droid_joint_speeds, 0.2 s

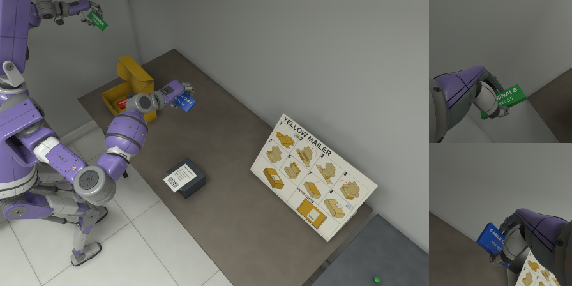R joints 119 85 -82 120 52 -43 47, 559 -329 1121, 50 4 -86, 86 8 50, 50, tips 15 10 124, 21 75 125, 4 75 125, -13 73 121. L joints 71 81 -30 120 54 -49 40, 558 333 1121, 49 -4 -87, -87 7 -50, 35, tips 15 -20 124, 21 -70 126, 4 -70 125, -12 -70 121. Torso joints 423. Base. Camera 89 -1067 2026, 38 45 -81, 76 -65 0

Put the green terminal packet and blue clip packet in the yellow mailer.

[-0.01, -0.03, -0.01, -0.05, 0.00, 0.02, -0.01, 0.63, 0.000, 0.000, 0.000, 0.000, 0.000, 0.000, 0.000, 0.000, 0.000, 0.000, 0.000, 0.000, 0.03, -0.07, -0.01, -0.04, -0.01, -0.05, -0.04, 0.78, 0.000, 0.000, 0.000, 0.000, 0.000, 0.000, 0.000, 0.000, 0.000, 0.000, 0.000, 0.000, 0.000, -0.271, 0.026, -0.01]
